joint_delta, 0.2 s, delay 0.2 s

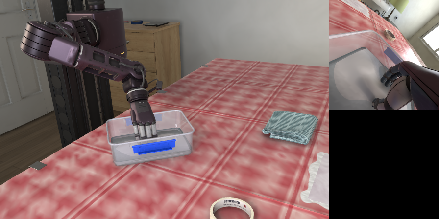R joints 111 60 -135 121 47 -74 115, 464 -297 28, 0 0 -100, 75 -67 0, 36, tips 13 15 104, 18 63 105, 3 63 106, -11 64 102, -23 65 92. Torso joints 528. Camera 944 -952 462, -50 77 -39, 85 52 -6

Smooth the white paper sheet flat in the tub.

R482492502495494496524501t500499500i500500500m500499499r500500500l500500500
